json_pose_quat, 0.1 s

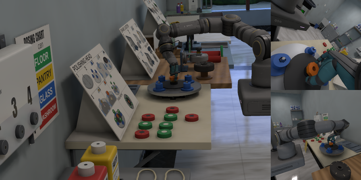R 457 -43 77, 0 0 -100, -33 94 0, 30, tips 13 10 104, 12 69 106, 5 37 61. Base. Camera 309 1897 581, 16 -95 -27, -99 -15 -6
{"arm": {"position": [0.457, -0.043, 0.077], "rotation": [0.002, -0.170, 0.986, -0.002], "gripper": 0.030, "thumb": [0.013, 0.010, 0.104], "index": [0.012, 0.069, 0.106], "middle": [0.005, 0.037, 0.061]}, "base": [0.000, 0.000, 0.000]}

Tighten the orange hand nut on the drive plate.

{"arm": {"rotation": [0.000, -0.423, 0.906, -0.005], "middle": [0.005, 0.037, 0.062]}}
